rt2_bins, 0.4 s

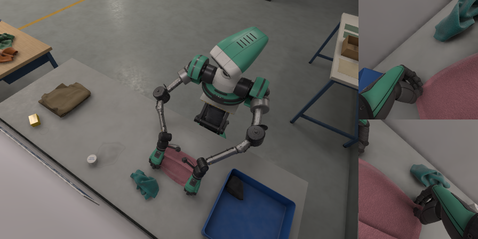R 646 -145 15, -1 1 -100, 100 -2 -1, 5, tips 16 41 122, 21 60 124, 4 60 124, -13 58 122, -28 60 109. L 675 87 15, -9 0 -100, -100 2 9, 0, tips 16 -43 122, 21 -57 125, 4 -57 124, -12 -53 122, -27 -56 109. Base. Camera 987 130 1161, -52 -24 -82, -49 87 5

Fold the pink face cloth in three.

0 127 128 128 128 128 128 255 128 129 128 127 126 128 128 127 128 128 126 128 128 126 128 128 128 128 128 128 128 255 128 128 128 128 128 128 128 128 128 128 128 128 128 128 128 128 128 128
